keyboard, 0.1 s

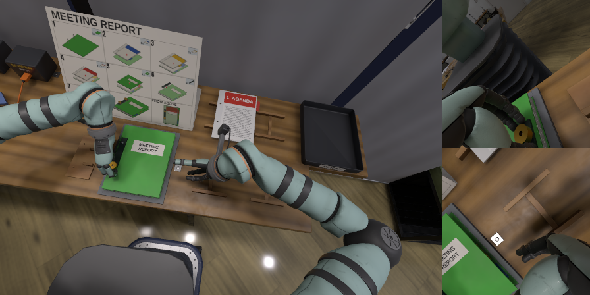R -35 562 191, -93 34 12, 34 94 -4, 81, tips 13 -10 103, 18 89 104, 3 90 105. L -249 635 219, 1 100 0, -16 0 99, 27, tips 13 -19 105, 18 -59 105, 3 -59 106. Base. Camera 679, 11 90 42, 99 -12 0

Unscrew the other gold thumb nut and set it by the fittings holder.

L> e12
